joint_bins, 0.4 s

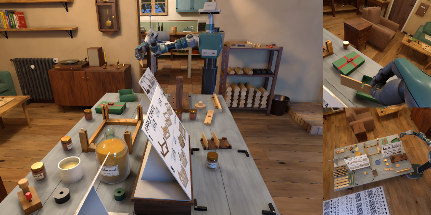R joints 49 64 -21 103 42 -95 77, 575 -427 333, 32 16 -93, 53 -85 4, 0, tips 15 39 124, 23 52 125, 6 53 125, -10 43 56, -22 42 51. Torso joints 687. Base. Camera 2081 400 656, -84 -37 -40, -39 92 -1

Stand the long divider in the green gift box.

111 119 128 85 115 170 105 0 128 128 128 128 128 128 128 128 128 128 128 128 128 128 128 127 128 128 128
